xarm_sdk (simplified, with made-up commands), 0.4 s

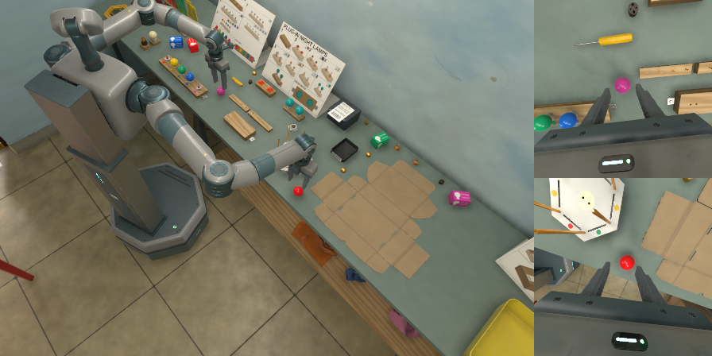R 184 -807 87, 0 1 -100, -13 -99 -1, 59. L 531 -198 74, 0 0 -100, -29 -96 0, 59. Base. Camera -550 -1046 1364, 46 24 -85, 48 -88 1
right.set_servo_cartesian([183.6, -807.2, 87.3, -179.2, 0.1, -7.4])
right.set_gripper_position(394)
left.set_servo_cartesian([531.3, -197.6, 74.0, -179.9, 0.2, -16.9])
left.set_gripper_position(393)
base.move(0.0, 0.0, 0.0)

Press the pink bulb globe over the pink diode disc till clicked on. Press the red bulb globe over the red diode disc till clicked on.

right.set_servo_cartesian([180.2, -820.6, 73.1, -179.9, 0.0, -7.3])
left.set_servo_cartesian([531.2, -197.2, 74.2, -180.0, 0.1, -17.0])
base.move(0.0, 0.1, 0.0)
